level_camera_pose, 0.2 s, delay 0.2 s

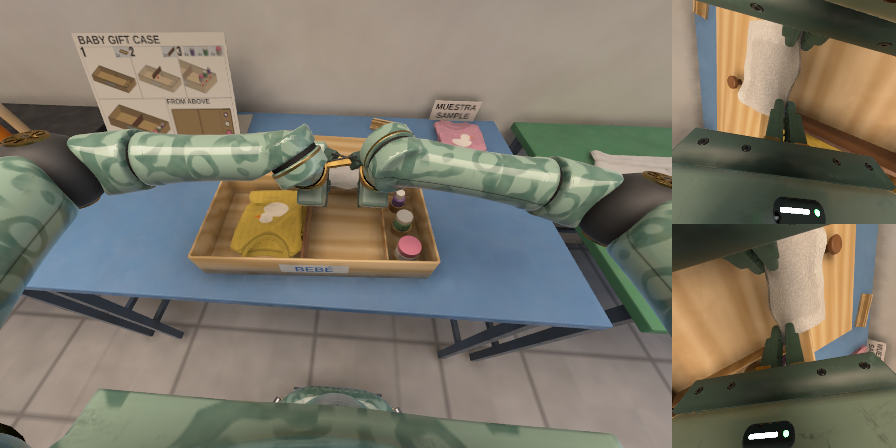R 60 382 381, -9 82 56, 5 -56 83, 6. L -24 378 382, 17 81 56, -6 58 -82, 4. Base. Head 4 54. Camera 486, 0 81 59, 100 0 0
R515595345491582556505444583006 L494595345517581556494558418004 B500500500 E500500

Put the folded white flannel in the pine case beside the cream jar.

R515601339490584554506447584005 L494600339516583553494555417000 E499500
